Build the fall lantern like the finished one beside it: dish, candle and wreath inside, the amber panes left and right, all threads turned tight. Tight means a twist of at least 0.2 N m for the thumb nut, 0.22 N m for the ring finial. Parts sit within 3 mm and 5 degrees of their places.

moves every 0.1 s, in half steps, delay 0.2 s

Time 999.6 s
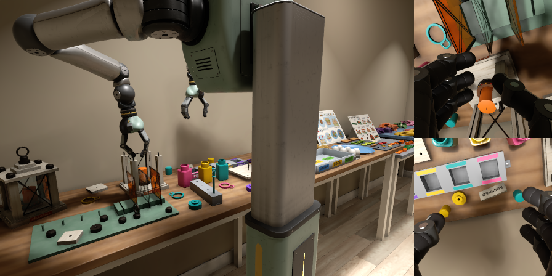C512 R483529545500600500411500455085t500449645i523549647m500551647r477549647e553432555 L432560469512599506406514469018t500519645i523483646m500483646r477483646e392466403

L522508451499464498500
L512504474499482498500
hold
L501498498
hold
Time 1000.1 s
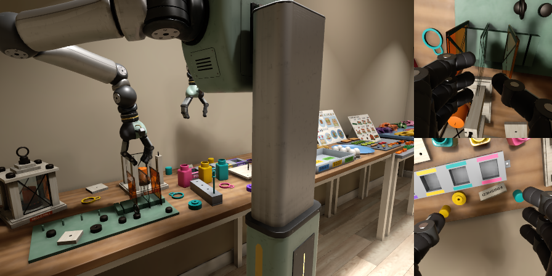C512 R483529545500600500411500455085t500449645i523549647m500551647r477549647e552432555 L436562458511599509419514444018t500519645i523483646m500483646r477483646e392468392

hold
hold
L504498499
L502498501
hold
hold
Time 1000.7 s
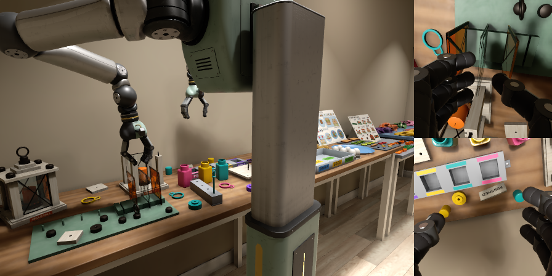C512 R483529545500600500411500455085t500449645i523549647m500551647r477549647e552432555 L436562458511599509418514444018t500519645i523483646m500483646r477483646e392468393

hold
L488508495e498494494
L475518490
L464526489
L462532487
L473536491
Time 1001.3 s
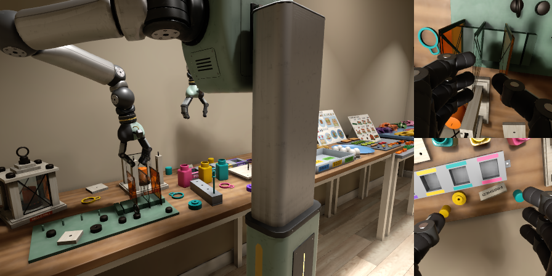C512 R483530545500600500411500455085t500449645i523549647m500551647r477549647e552432555 L432564457511599509418514444018t500519645i523483646m500483646r477483646e392468390

L488538495501500502500
L498534499
L502528499
L504514499
hold
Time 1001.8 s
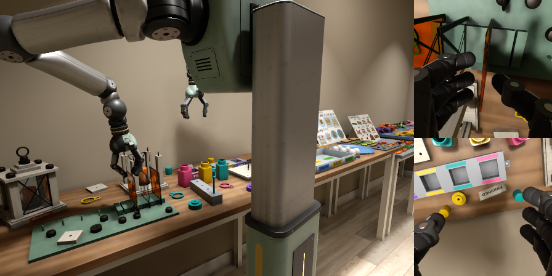C512 R483530545500600500411500455085t500449645i523549647m500551647r477549647e552432555 L427574456511599508418513444018t500519645i523483646m500483646r477483646e392473388

L501498498
hold
Lt500499500m500501500r500501500
Lt500496500i500504500m500504500r500505500
hold
Lt500496500m500504500r500505500
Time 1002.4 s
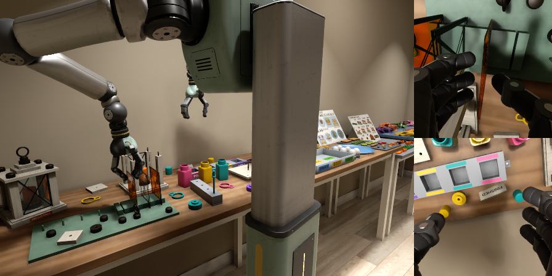C512 R483530545500600500411500455085t500449645i523549647m500551647r477549647e552432555 L427575456510599509418513444016t500518645i523484646m500484646r477484646e392473388

Lt500496500i500504500m500504500r500505500
Lt500496500i500504500m500504500r500505500
Lt500496500m500504500r500505500
Lt500496500i500504500m500504500r500505500
Lt500496500i500504500m500504500r500505500
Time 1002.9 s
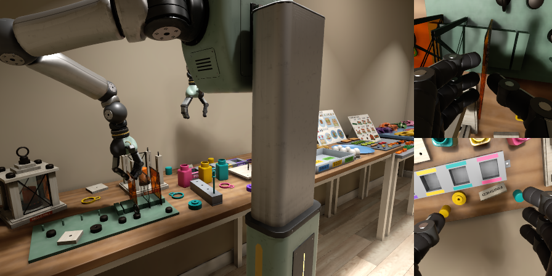C512 R483530545500600500411500455085t500449645i523549647m500551647r477549647e552432555 L427575456510599509418513444005t500512645i523489646m500490646r477491647e392473388

Lt500498500i500504500m500504500r500501500
Lt500501500i500504500m500504500
L502500499t500494497i500502499m500502499r500505498
Lt500481490i500507496m500508496r500511495
Lt500471482i500513493m500513493r500517492
L502494499t500470481i500514493m500515492r500518491
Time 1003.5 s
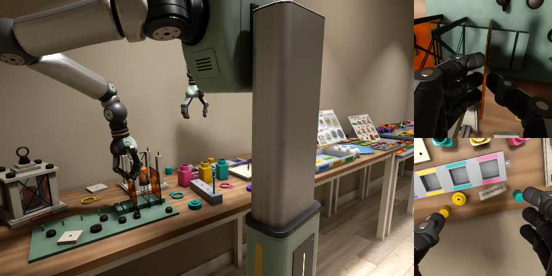C512 R483530545500600500411500455085t500449645i523549647m500551647r477549647e552432555 L427575456510599509418513444000t500510644i523494646m500494646r477494647e392473388

L501474498
L501448498i500514493m500515492
L502420499
L502398499i500515493e494448493
L502386501e495438495
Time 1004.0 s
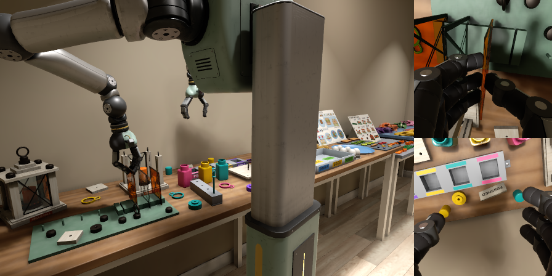C512 R483530545500600500411500455085t500449645i523549647m500551647r477549647e552432555 L427565456510599509418514444000t500508644i523494646m500494646r477495646e392468386

L505382511e496424507
L510392537500498500500e500412541
L515412566498496499500e503408574
L520434594498496499500e510430603
L522454610500496500500e517454611
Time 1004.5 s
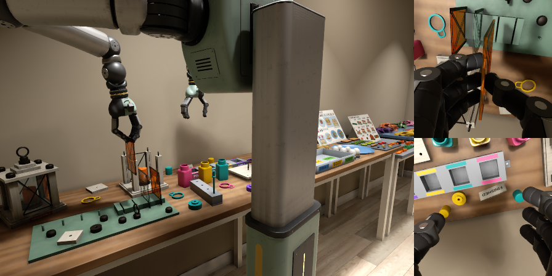C512 R483529545500600500411500455085t500449645i523549647m500551647r477549647e552432555 L429537463510599509419514443000t500508644i523494646m500494646r477495646e391447393

L526472615500496500500
L526482617500496500500
L526492615500496500500
L526496615502494499500
L524498609502494501500
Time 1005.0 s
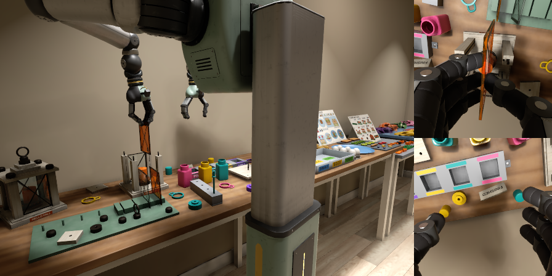C512 R483530545500600500411500455085t500449645i523549647m500551647r477549647e552432555 L435530494510599508422513439000t500508644i523494646m500494646r477495646e398441423

L522502600502496501500
L516510568e537506561
L509516535502498499500e521508534
L503512512
L501506502
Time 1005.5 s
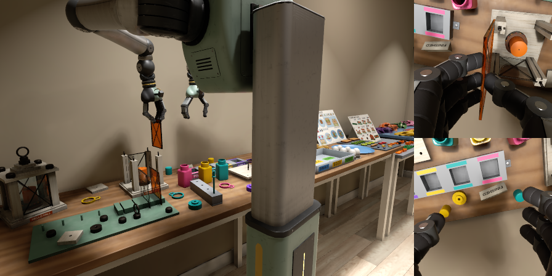C512 R484530545500600500411500455085t500449645i523549647m500551647r477549647e552432555 L440532517510599509424513437000t500508644i523494646m500494646r477495646e408442442

hold
hold
hold
L487508499
L473518501501502502500
L468522502
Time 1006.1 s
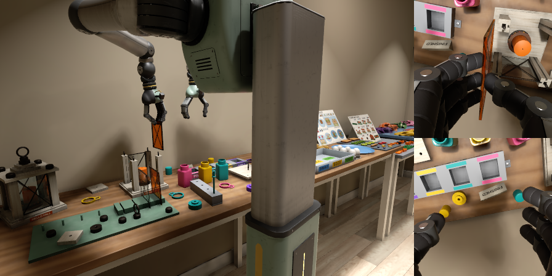C512 R484530545500600500411500455085t500449645i523549647m500551647r477549647e552432555 L440533518510599509424514437000t500508644i523494646m500494646r477495646e409443443

L471518501500502500500t500473483i500515492
L483510498
hold
hold
hold
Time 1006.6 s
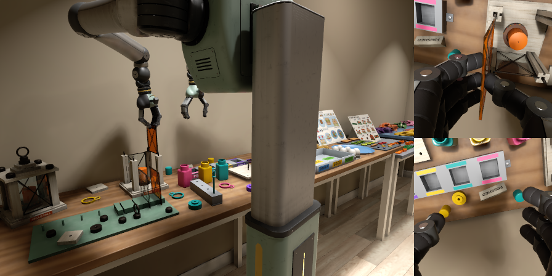C512 R483530545500600500411500455085t500449645i523549647m500551647r477549647e553432555 L433538519510599509423513438000t500509644i523494646m500494646r477495646e408445443

hold
hold
L500502500
L499504498
L501506498
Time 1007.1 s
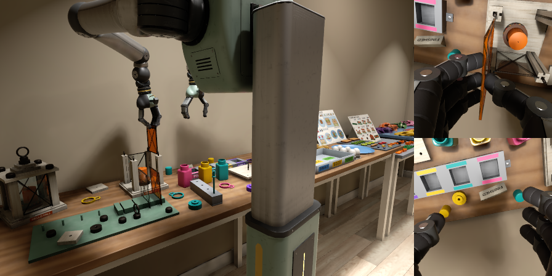C512 R484530545500600500411500455085t500449645i523549647m500551647r477549647e553432555 L433538519510599509423513438000t500509644i523494646m500494646r477495646e408445443

L501506496
L501506496
hold
hold
hold
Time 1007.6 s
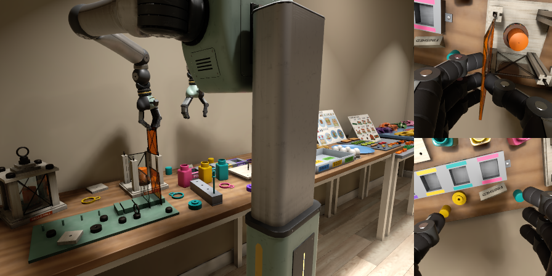C512 R484530545500600500411500455085t500449645i523549647m500551647r477549647e553432555 L433540519510599509423513438000t500509644i523494646m500494646r477495646e408447443

hold
L501514498
L501530498
L501546496
L501558496
L501568498
L499574498e510542516
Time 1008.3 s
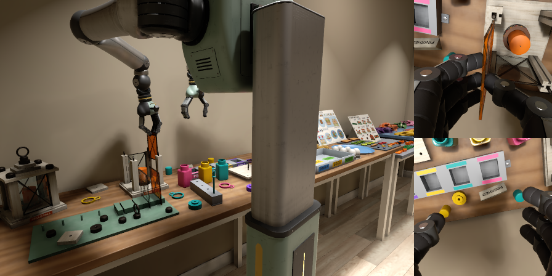C512 R484530545500600500411500455085t500449645i523549647m500551647r477549647e553432555 L433549519510599509423513438000t500509644i523494646m500494646r477495646e409452445

L501574496e511542512
L501568498e512544513
L501554498e511536512
L501538498e510522508
L501524496e507514504
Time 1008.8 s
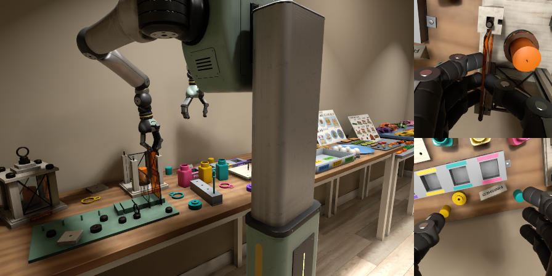C512 R484530545500600500411500455085t500449645i523549647m500551647r477549647e553432555 L433568519510599509423513438000t500509644i523494646m500494646r477495646e411463447

L501516496m500516491r500518490e505514505
L501510496
hold
L499500498
hold
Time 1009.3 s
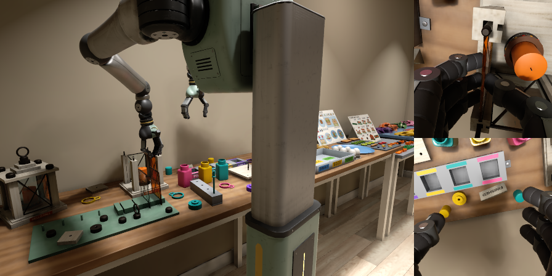C512 R484530545500600500411500455085t500449645i523549647m500551647r477549647e553432555 L433572519510599509423513438000t500509644i523494645m500494646r477495646e412466448

Lt500479488i500512494m500512494r500514493
Lt500493497i500504498m500504498r500505498
Lt500501500i500499500m500499500r500499500
hold
Lt500501500r500499500
Li500499500m500499500
Lt500503500i500497500m500497500r500497500
Lt500508500i500492500m500491500r500491500
Lt500510500r500490499
Lt500507501i500494501r500492500
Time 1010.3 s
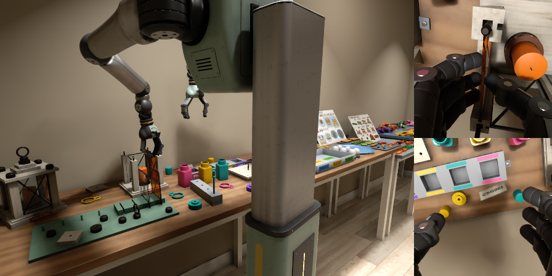C512 R484530545500600500411500455085t500449645i523549647m500551647r477549647e552432555 L433573519510599509423513438005t500513644i523489646m500490646r477490647e412466448

Lt500503501
Lm500499501
L501494496t500499500
L501476496
L501454496
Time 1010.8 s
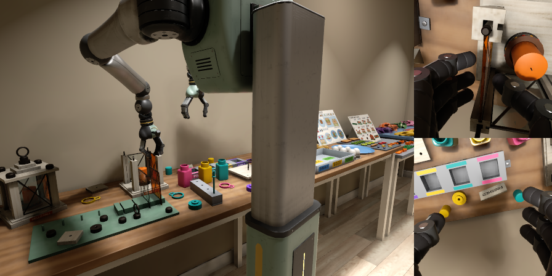C512 R484530545500600500411500455085t500449645i523549647m500551647r477549647e553432555 L433572519510599509423513438018t500519645i523484647m500483647r477483646e412466448

L503436487
L507430471500502500500
L514452436
L522478403500504500500e457480439
L526496384500506500500
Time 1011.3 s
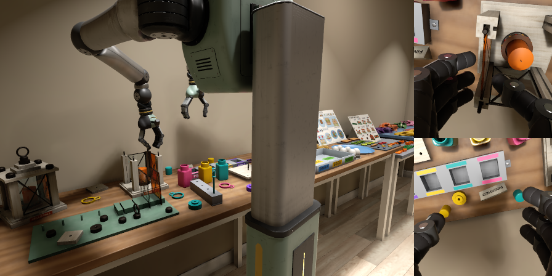C512 R484530545500600500411500455085t500449645i523549647m500551647r477549647e553432555 L435558512510599509423513438018t500519645i523484647m500483647r477483646e406457441

L526504384
L526510384498504499500
L527510388498504499500
L528510392500504500500e477504436
L524510403500504500500
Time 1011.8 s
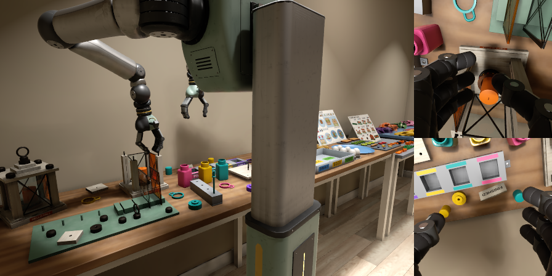C512 R483530545500600500411500455085t500449645i523549647m500551647r477549647e552432555 L441560482510599509420513441018t500519645i523484647m500483647r477483646e396458421

L518506425
L514504449
L507502473
hold
hold
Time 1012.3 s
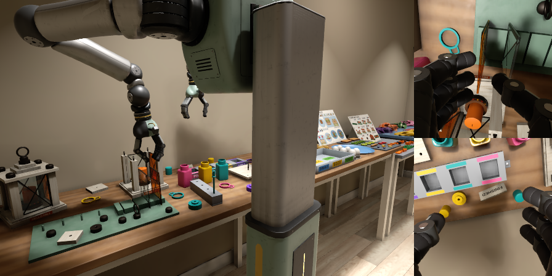C512 R483529545500600500411500455085t500449645i523549647m500551647r477549647e552432555 L445562464510599509419513443018t500519645i523484647m500483647r477483646e393459410

hold
L481514492
L462528487
L459540486
L468546488
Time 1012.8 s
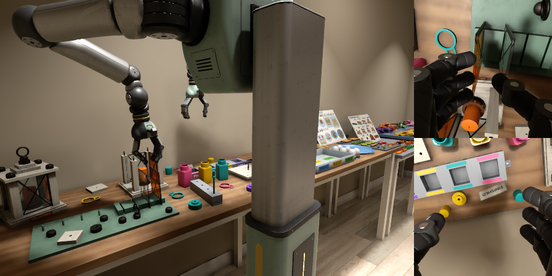C512 R484530545500600500411500455085t500449645i523549647m500551647r477549647e552432555 L441565463510599508419513443018t500519645i523484647m500483647r477483646e392460406

L484548494e502522499
L497542497
L502522499
hold
L502498499
